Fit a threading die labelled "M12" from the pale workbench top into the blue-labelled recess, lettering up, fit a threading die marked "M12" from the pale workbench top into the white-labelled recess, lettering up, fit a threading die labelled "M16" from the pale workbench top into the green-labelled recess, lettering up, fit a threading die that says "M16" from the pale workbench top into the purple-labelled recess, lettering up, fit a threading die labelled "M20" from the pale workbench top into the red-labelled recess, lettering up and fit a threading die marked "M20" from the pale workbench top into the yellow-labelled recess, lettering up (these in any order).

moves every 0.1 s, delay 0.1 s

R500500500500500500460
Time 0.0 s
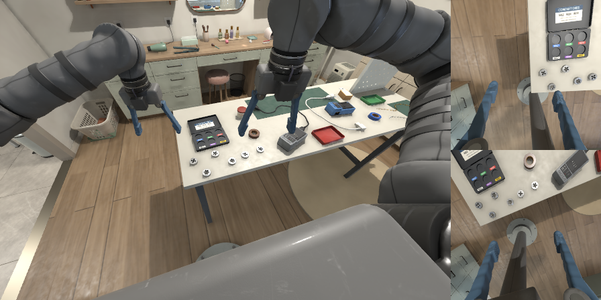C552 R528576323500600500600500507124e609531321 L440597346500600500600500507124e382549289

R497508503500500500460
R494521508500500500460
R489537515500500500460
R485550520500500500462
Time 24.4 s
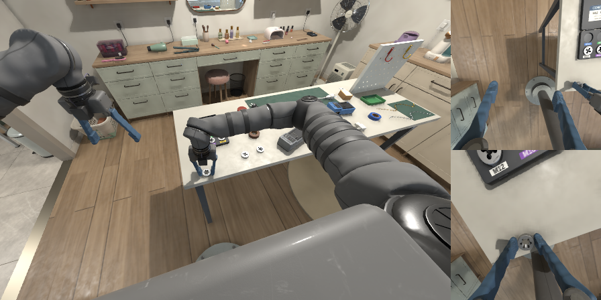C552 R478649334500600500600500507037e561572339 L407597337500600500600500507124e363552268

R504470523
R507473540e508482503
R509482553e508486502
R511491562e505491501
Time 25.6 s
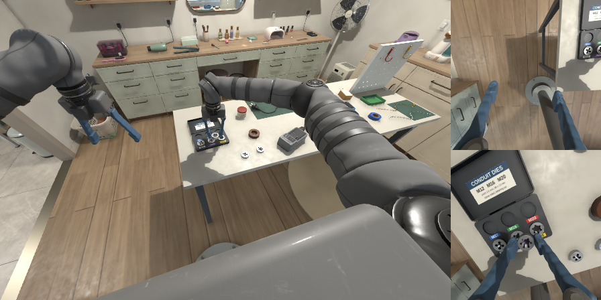C552 R488639384500600499600500507037e558561341 L407597336500600500600500507124e363552268

R506517535
R503515519
hold
hold
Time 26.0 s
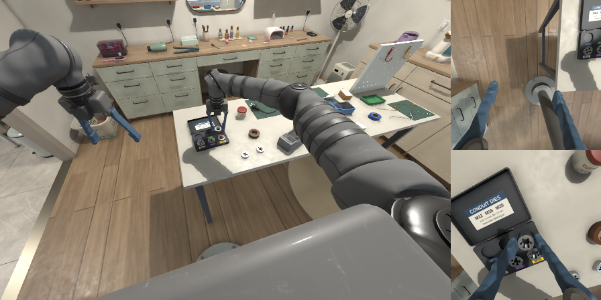C552 R490643397500600499600500507037e550564340 L407597337500600500600500507124e363552268

hold
hold
R500502499
R500505499
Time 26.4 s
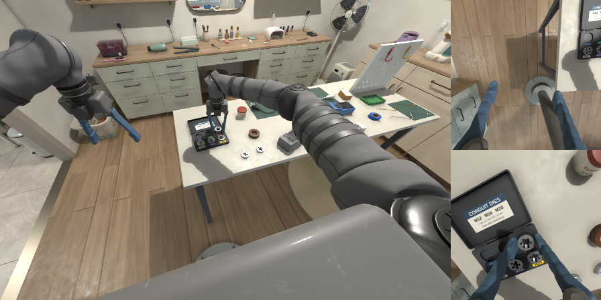C552 R490644398500600500600500507037e549564340 L407597337500600500600500507124e363552268

R500506500
R500506500
R500504500
R500504500
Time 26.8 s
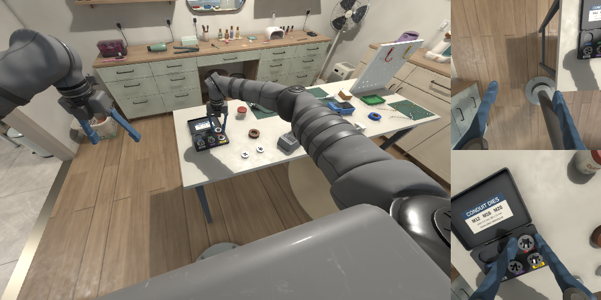C552 R490646398500600500600500507037e549565340 L407597336500600500600500507124e363552268

hold
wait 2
R500500500500500500510
R500499500500500500506
hold
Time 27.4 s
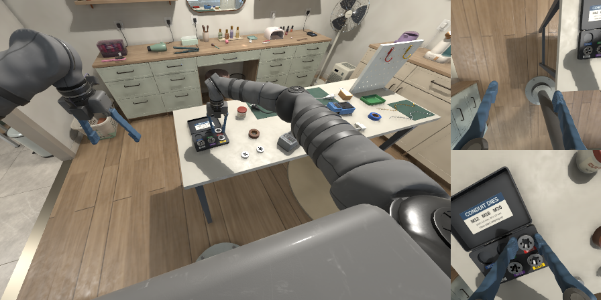C552 R490647398500600500600500507037e549566340 L407597337500600500600500507124e363552268

hold
hold
hold
hold
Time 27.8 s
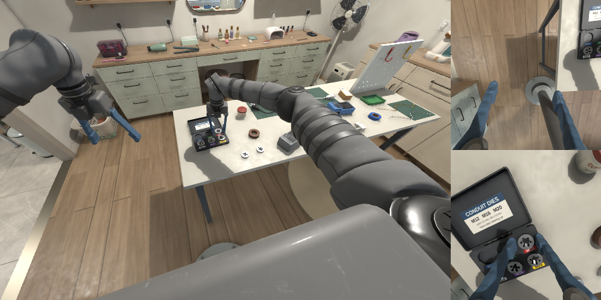C552 R490646398500600500600500507043e549565340 L407597336500600500600500507124e363552268

hold
R500494500
R501487499500500500511
R508479491e520491502
R517477481
R527481469
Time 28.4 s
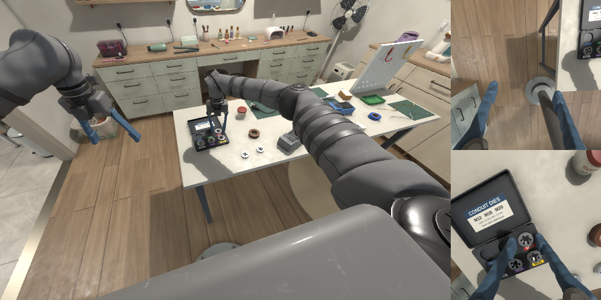C552 R491643397500600500600500507043e551563341 L407597336500600500600500507124e363552268

R534487461
R539494455
R541498453
R542500452
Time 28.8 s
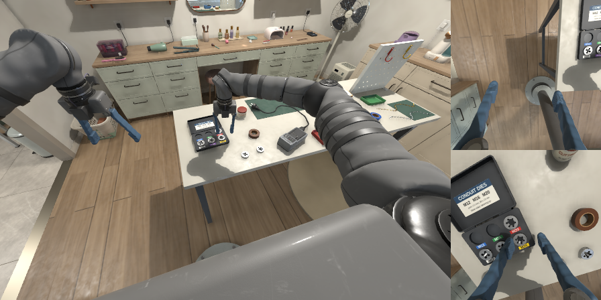C552 R501637386500600501600500507054e570561340 L407597336500600500600500507124e363552268

R541501452
R541503452
R539506454
R532512462
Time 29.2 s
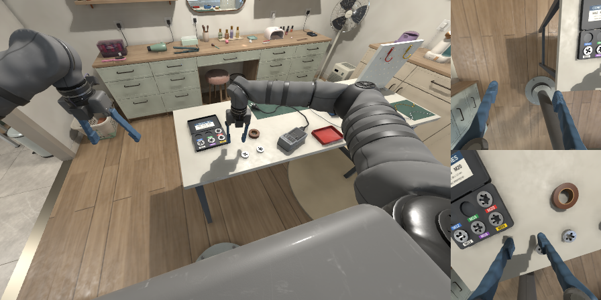C552 R515637370500600501600500507054e590560334 L407597336500600500600500507124e363552268

R523516473
R513513485
R506507493
hold
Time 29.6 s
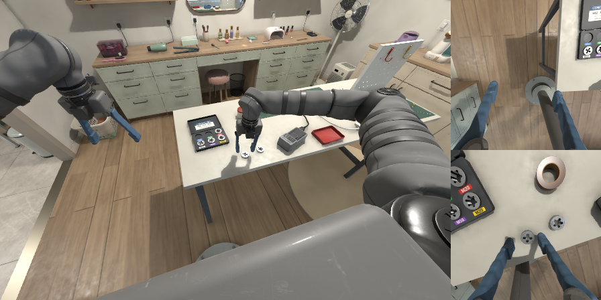C552 R523642359500600501600500507054e600561329 L407597337500600500600500507124e363552268

hold
hold
R500508500e499508500
R500516500
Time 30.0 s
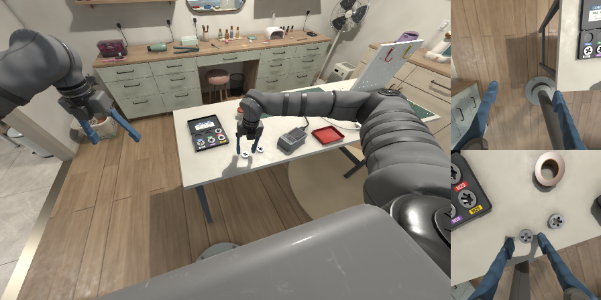C552 R524642359500600500600500507054e601561329 L407597336500600500600500507124e363552268

R500520500
R500518500
R500513500
R500509500
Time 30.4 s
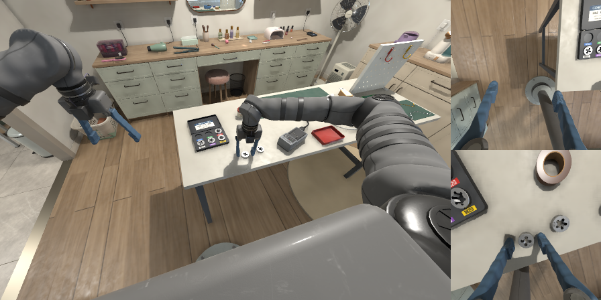C552 R524648359500600500600500507054e600565328 L407597336500600500600500507124e363552268

hold
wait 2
R500500500500500500475
hold
hold
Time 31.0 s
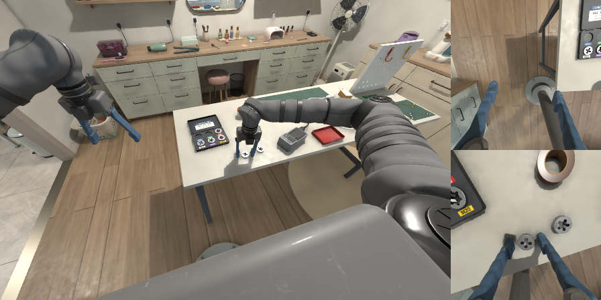C552 R524650359500600500600500507054e600566328 L407597337500600500600500507124e363552268

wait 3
R500500500500500500491
hold
hold
R500494500
R499486501
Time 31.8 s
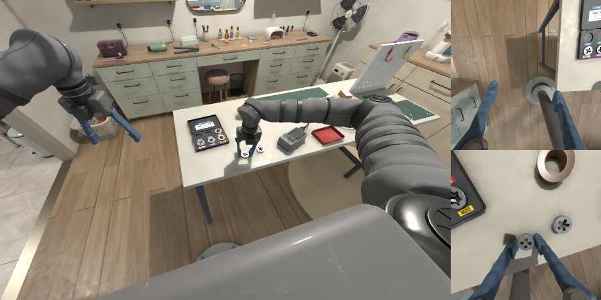C552 R524650359500600500600500507037e600566328 L407597336500600500600500507124e363552268

R490475505
R478469511
R462473518
R449482525
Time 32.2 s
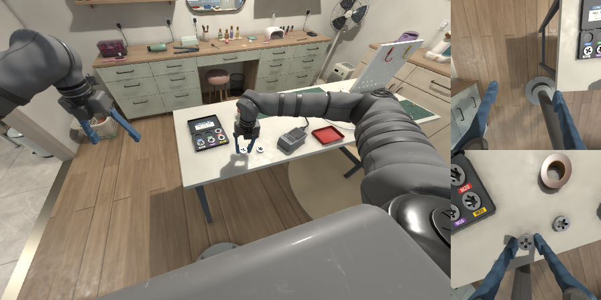C552 R520642361500600500600500507037e598563330 L407597337500600500600500507124e363552268

R442491528
R439496530
R438498530
R438499530
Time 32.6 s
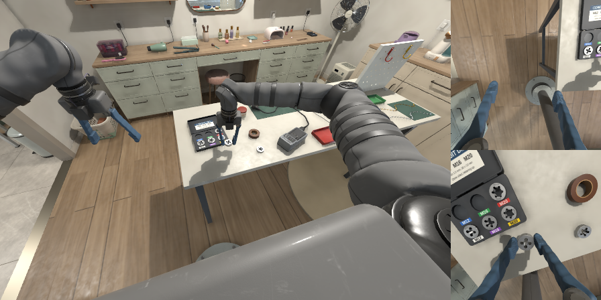C552 R501639370500600499600500507037e580561338 L407597336500600500600500507124e363552268

R438500530
R438501530
R438503530
R441506529
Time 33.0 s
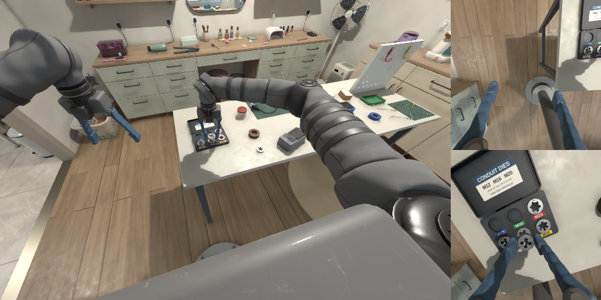C552 R480639381500600499600500507037e555561341 L407597337500600500600500507124e363552268

R453512523
R467517517
R483515510
R493509505
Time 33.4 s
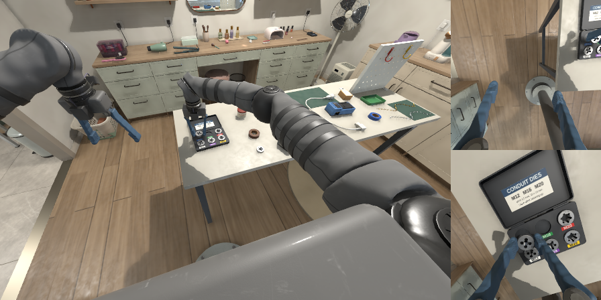C552 R465642388500600499600500507037e531563337 L407597337500600500600500507124e363552268

hold
hold
hold
hold
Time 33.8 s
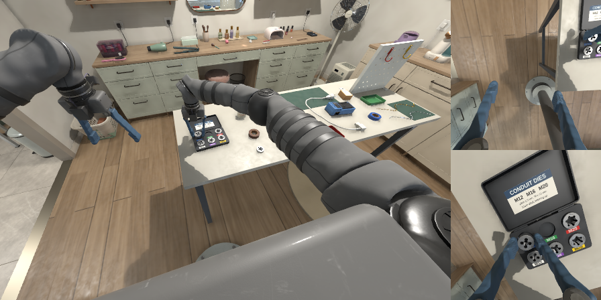C552 R464644389500600500600500507037e528565336 L407597337500600500600500507124e363552268

R500503500
R500505500
R500506500
R500505500
R500505500
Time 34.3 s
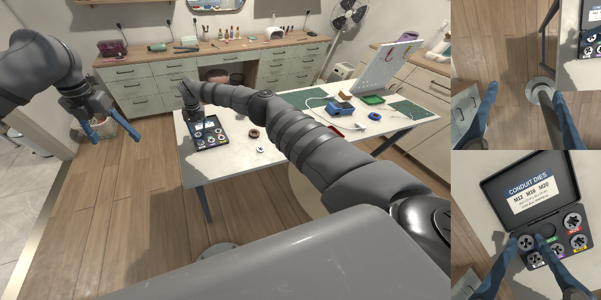C552 R464645389500600500600500507037e527566336 L407597336500600500600500507124e363552268

R500504500
R500503500
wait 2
R500500500500500500510
R500499500500500500506
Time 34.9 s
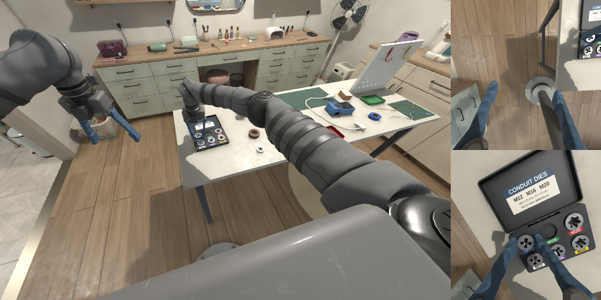C552 R464647389500600500600500507037e527566336 L407597337500600500600500507124e363552268

hold
hold
hold
hold
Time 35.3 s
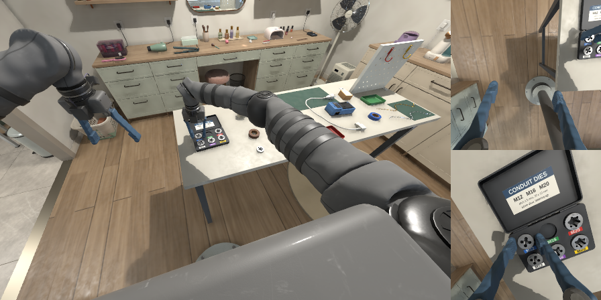C552 R464646389500600500600500507043e527566336 L407597336500600500600500507124e363552268

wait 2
R500494500
R502487499500500500511
R514479497e525490509
R529476493e546488513
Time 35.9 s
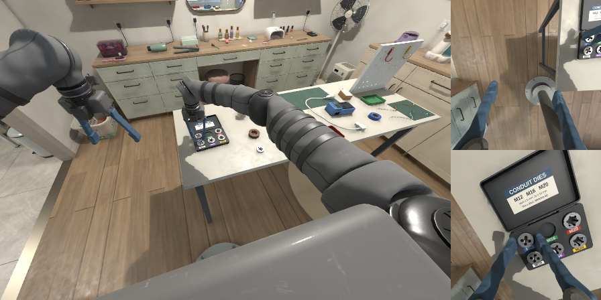C552 R464644388500600500600500507044e528565336 L407597336500600500600500507124e363552268

R547480488e566490515
R559487485
R565495482
R568499482
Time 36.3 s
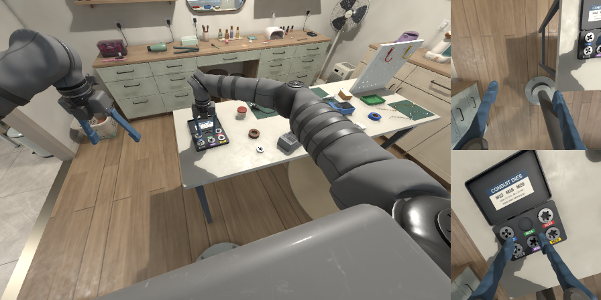C552 R479638385500600501600500507054e547562341 L407597336500600500600500507124e363552268

R568500481
R569500482
R568501482
R568501482e565499482
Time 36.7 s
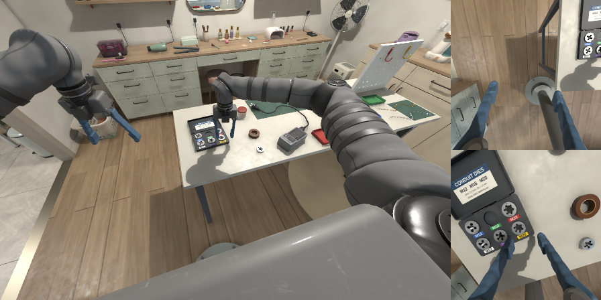C552 R502637379500600501600500507054e573560339 L407597336500600500600500507124e363552268

R568501482e563500478
R568501482
R568502482
R565505483
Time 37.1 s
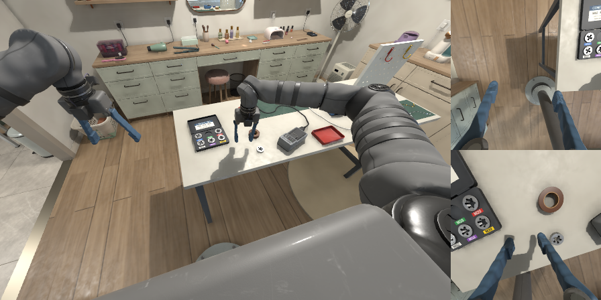C552 R525638372499600501600500507054e595560332 L407597336500600500600500507124e363552268

R555510485
R541515489
R524513494
R511508497
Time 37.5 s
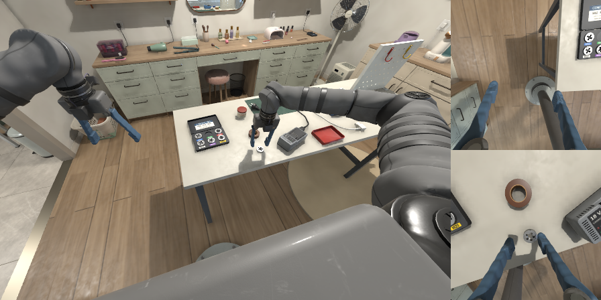C552 R542641368499600500600500507054e611560322 L407597337500600500600500507124e363552268

hold
hold
hold
R500508500
R500515500
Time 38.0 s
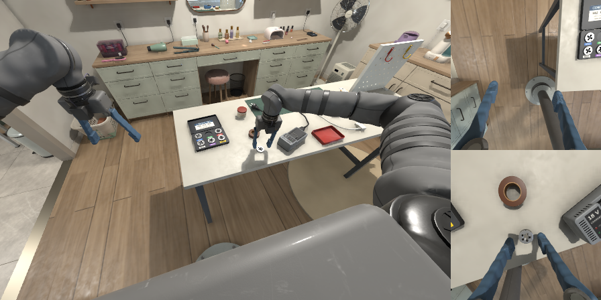C552 R544642367500600500600500507054e612560321 L407597336500600500600500507124e363552268

R500520500
R500518500
R500513500
R500508500
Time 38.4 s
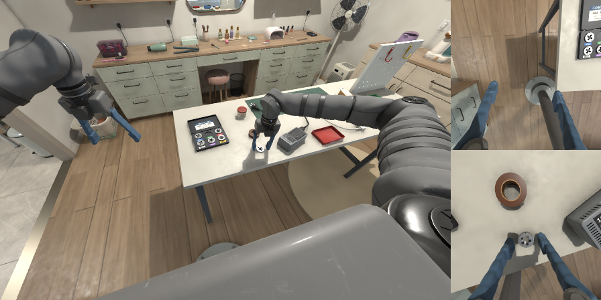C552 R544648367500600500600500507054e611563321 L407597336500600500600500507124e363552268

R500504500
hold
hold
R500500500500500500475
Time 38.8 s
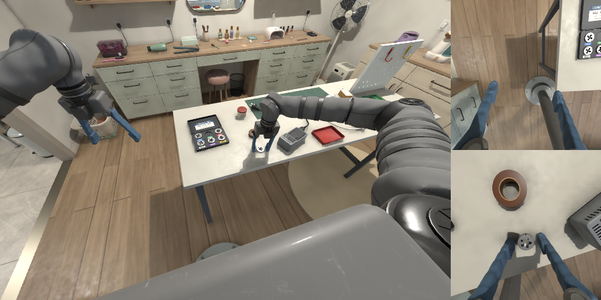C552 R544650367500600500600500507054e611563321 L407597337500600500600500507124e363552268

hold
hold
hold
hold
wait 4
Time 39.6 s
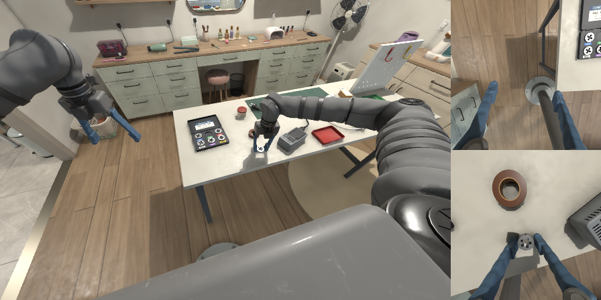C552 R544650367500600500600500507037e611563321 L407597336500600500600500507124e363552268

R500500500500500500491
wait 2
R500494500
R498487501
R491476504500502500500
R480470507500505500500
R464472513500507500500
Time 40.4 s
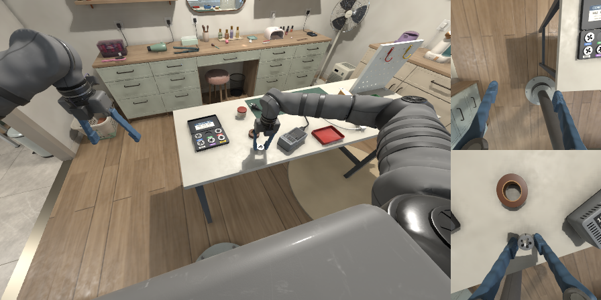C552 R543645368500600500600500506037e611562322 L407597337500600500600500507124e363552268

R452481518500509500500
R444490522500509500500
R441496523500509500500
R441499523501509500500
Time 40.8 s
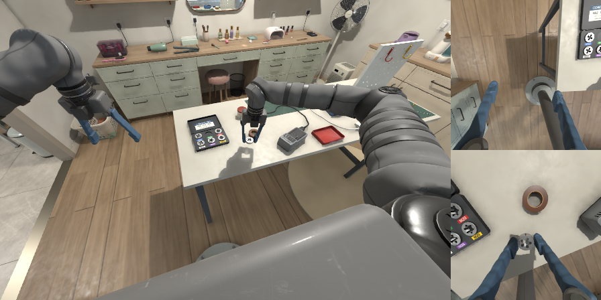C552 R527639374500600499600500495037e600560329 L407597336500600500600500507124e363552268

R441500522501509500500
R441500522501509500500
R440499522501509500500
R440499523501509500500
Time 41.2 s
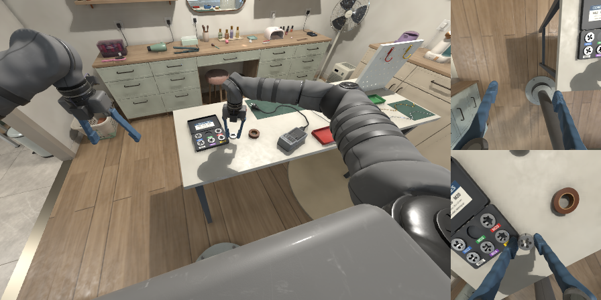C552 R507639382501600499599499485037e580561337 L407597337500600500600500507124e363552268

R440500523501509501500
R441503523501509501500
R444507521502509501500
R456513517502507500500
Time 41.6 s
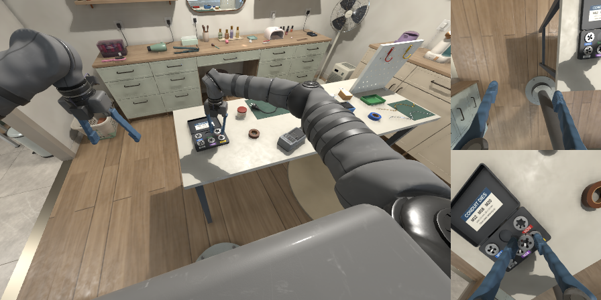C552 R487639389500600499597499474037e557562341 L407597336500600500600500507124e363552268

R470517512502506500500
R486514507
R495508503
R499502501
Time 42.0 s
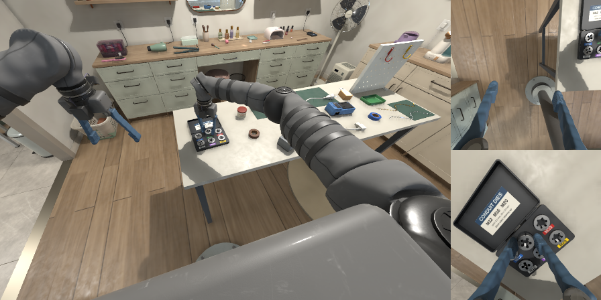C552 R477644393500600500595500468037e540565339 L407597337500600500600500507124e363552268

hold
hold
R500502500
R500504500
R500506500
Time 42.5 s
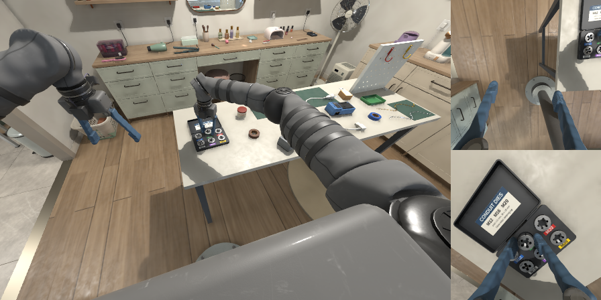C552 R477644393500600500595500468037e540566339 L407597336500600500600500507124e363552268

R500506500
R500505500
R500504500
hold
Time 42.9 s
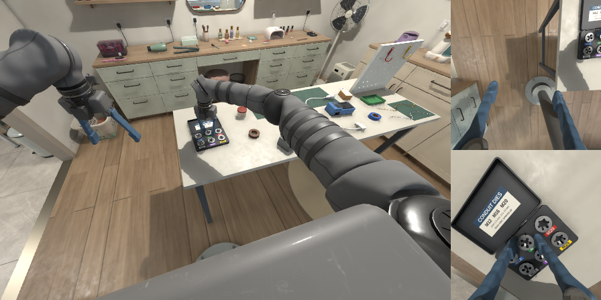C552 R477646393500600500595500468037e539567339 L407597336500600500600500507124e363552268

hold
R500501500
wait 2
R500500500500500500510
R500499500500500500506
hold
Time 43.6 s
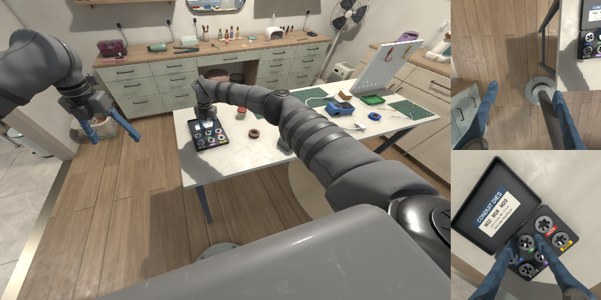C552 R477647393500600500595500468037e539567339 L407597337500600500600500507124e363552268

hold
hold
hold
hold
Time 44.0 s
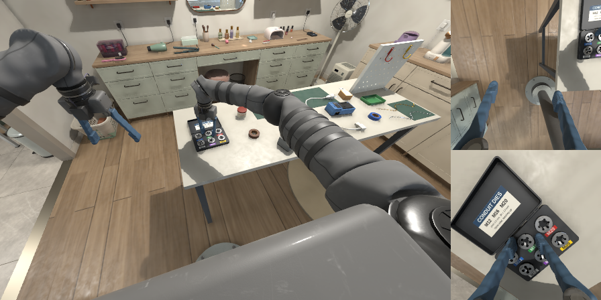C552 R477646393500600500595500468043e539567339 L407597336500600500600500507124e363552268

hold
R500494500
R500486500500500500540
R501474498500500500540e507489503
R503465496500500500540
R507457491500500500540
